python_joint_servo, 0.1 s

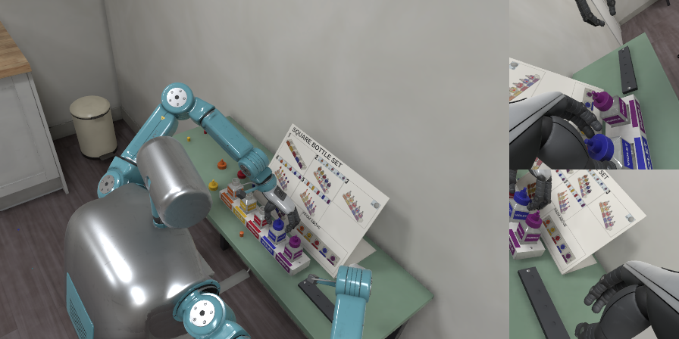R joints 125 88 -86 125 96 -76 17, 439 -341 153, -1 0 -100, 92 39 -1, 25, tips 15 27 124, 24 67 125, 6 66 125. L joints 143 17 -122 109 106 -30 27, 477 -29 103, 0 1 -100, -52 85 1, 44, tips 15 -17 124, 23 -76 125, 7 -76 125. Torso joints 199. Base. Camera -148 -657 1092, 47 58 -66, 81 -59 6
right.servo_j([2.186, 1.539, -1.497, 2.189, 1.673, -1.319, 0.296])
right.gripper.move(0.025)
right.move_thumb(0.015, 0.027, 0.124)
right.move_index(0.024, 0.067, 0.125)
right.move_middle(0.006, 0.066, 0.125)
left.servo_j([2.495, 0.300, -2.125, 1.899, 1.858, -0.529, 0.463])
left.gripper.move(0.044)
left.move_thumb(0.015, -0.017, 0.124)
left.move_index(0.023, -0.076, 0.125)
left.move_middle(0.007, -0.076, 0.125)
torso.move(0.199)
base.move(0.000, 0.000, 0.000)

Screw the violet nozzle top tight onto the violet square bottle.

right.servo_j([2.188, 1.538, -1.494, 2.189, 1.675, -1.322, 0.297])
right.move_thumb(0.015, 0.027, 0.125)
right.move_middle(0.006, 0.067, 0.125)
left.servo_j([2.659, 0.174, -2.236, 1.974, 1.627, -0.516, 1.107])
torso.move(0.198)
